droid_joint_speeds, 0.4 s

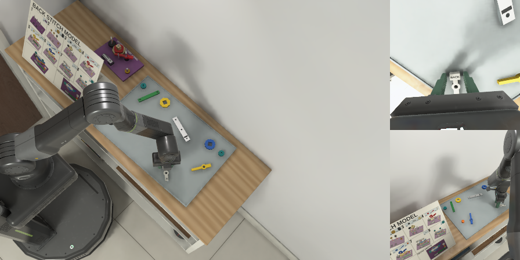R joints 35 55 85 0 40 -85, 451 -350 873, 0 0 -100, 77 -64 0, 40. Torso joints 539. Base. Camera 96 -619 2376, 35 18 -92, 67 -73 11

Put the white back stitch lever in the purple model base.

[0.00, 0.01, 0.00, 0.00, 0.00, 0.00, 1.00, 0.000, 0.000, 0.000, 0.000]
